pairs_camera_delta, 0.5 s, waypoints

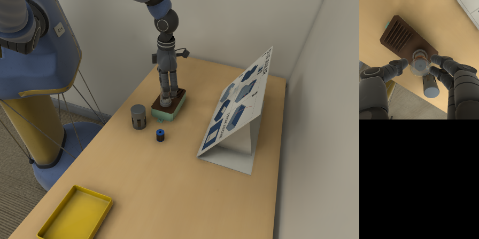R -54 -117 939, -5 72 69, 29 67 -68, 50, tips 0 -37 177, 15 36 178, -15 36 178. Base. Camera 686, 5 -72 -69

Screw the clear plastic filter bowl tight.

position x=+0 y=+0 z=+0 rotation rx=+0.9 ry=-14.9 rz=-14.5 grip=-28 thumb thumb_x=+0 thumb_y=+19 thumb_z=-4 index index_x=+0 index_y=-15 index_z=-3 middle middle_x=+0 middle_y=-16 middle_z=-3 | base forward=+0 left=+0 turn_left=+0.0
